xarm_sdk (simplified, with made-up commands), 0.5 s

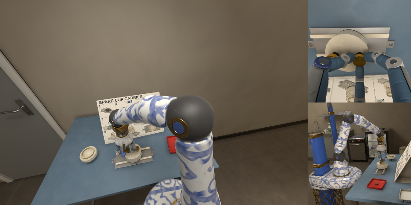R 375 241 95, 0 0 -100, 45 89 0, 20, tips 0 -18 146, 15 8 146, -15 9 145. Base. Camera 26 139 678, 79 -11 -60, -14 -99 0
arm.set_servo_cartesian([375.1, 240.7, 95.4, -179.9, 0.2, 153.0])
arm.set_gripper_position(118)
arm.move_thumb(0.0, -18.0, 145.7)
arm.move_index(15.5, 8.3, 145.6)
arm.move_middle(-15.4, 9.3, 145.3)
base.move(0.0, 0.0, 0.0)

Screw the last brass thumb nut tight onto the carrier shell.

arm.set_servo_cartesian([375.4, 240.8, 96.1, -180.3, -0.2, 90.8])
arm.set_gripper_position(31)
arm.move_thumb(0.0, -4.4, 139.0)
arm.move_index(-1.3, -0.7, 135.8)
arm.move_middle(-0.2, -1.4, 136.2)
base.move(0.0, -0.2, 0.0)
